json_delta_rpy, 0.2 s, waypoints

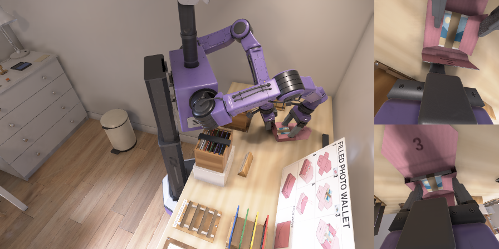R 492 -147 834, -42 -1 -91, -10 -99 6, 76. L 405 -106 828, 20 -2 -98, -10 -99 0, 0. Base. Camera -46 -869 1693, 3 71 -70, 99 -14 -9

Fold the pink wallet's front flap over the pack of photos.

{"right": {"position": {"x": -1.4, "y": -1.5, "z": -7.2}, "rotation": {"roll": -1.0, "pitch": 0.5, "yaw": -0.1}, "grip": 0.82}, "left": {"position": {"x": 19.4, "y": -1.2, "z": 3.8}, "rotation": {"roll": -0.9, "pitch": -8.3, "yaw": 0.1}}}
